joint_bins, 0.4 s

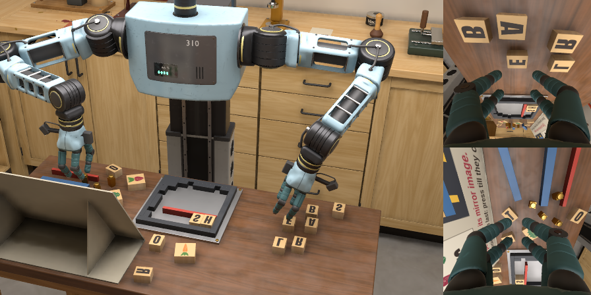R joints 61 68 -69 132 -102 92 67, 355 -226 125, 0 0 -100, -100 9 0, 15, tips 19 -16 131, 19 16 131, -19 16 131, -19 -16 131. L joints 98 96 -120 123 -83 64 18, 329 321 72, -2 -34 -94, 100 -6 0, 47, tips 19 32 131, 19 -32 131, -19 -31 131, -19 31 131. Torso joints 787. Base. Camera 1584 391 991, -84 -16 -51, -19 98 0

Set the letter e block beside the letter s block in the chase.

128 128 128 128 128 128 128 34 128 128 128 128 128 128 128 128 128 128 128 128 121 121 122 123 125 115 127 108 128 128 128 128 128 128 128 128 128 128 128 128 128 128 128 128
